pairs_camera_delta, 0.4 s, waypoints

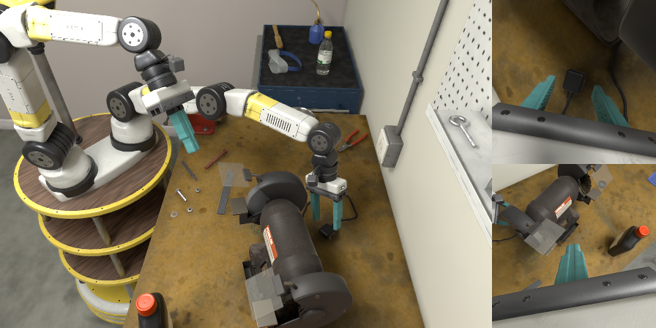R -122 -39 829, 39 89 21, -49 40 -77, 0. L 239 167 1077, 11 90 41, -66 -24 71, 64. Camera 930, -1 -73 -68

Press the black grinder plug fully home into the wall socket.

R: position x=+0 y=+1 z=+0 | L: position x=+3 y=+30 z=+13 rotation rx=-0.1 ry=-0.9 rz=-0.4
